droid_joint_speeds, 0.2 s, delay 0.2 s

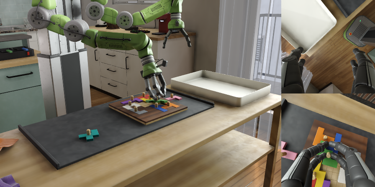R joints -26 -19 76 28 136 77 -84, 565 -52 71, 47 -15 -87, 3 -98 18, 0, tips 18 -4 146, 18 9 146, -18 14 147, -18 -11 147. L joints 38 -29 88 56 125 150 115, 400 408 216, 9 -7 -99, -85 -52 -4, 126, tips 18 74 147, 18 -74 147, -18 -74 147, -18 74 147. Torso joints 783. Base. Camera 1186 -1064 484, -55 77 -32, 82 58 -2

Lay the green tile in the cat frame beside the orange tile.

[0.00, 0.03, -0.05, -0.01, 0.01, -0.04, 0.03, 1.00, 0.000, 0.000, 0.000, 0.000, 0.000, 0.000, 0.000, 0.000, 0.000, 0.000, 0.000, 0.000, 0.00, 0.00, 0.00, 0.00, 0.00, 0.00, 0.00, 0.00, 0.000, 0.000, 0.000, 0.000, 0.000, 0.000, 0.000, 0.000, 0.000, 0.000, 0.000, 0.000, 0.000, 0.000, 0.000, 0.00]
